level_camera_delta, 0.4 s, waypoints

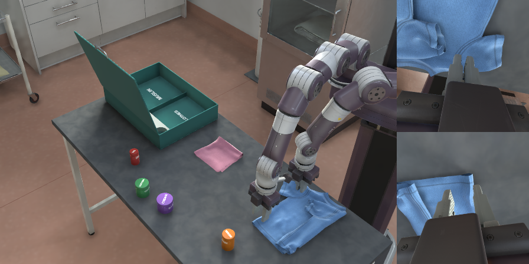R 208 1253 997, -3 100 -3, -63 0 77, 33. L 365 1254 1116, 7 100 6, -69 1 72, 7. Base. Camera 1317, 0 66 75, 100 0 0

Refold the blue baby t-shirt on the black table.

R501504499 L497502505499496500504 B500500500
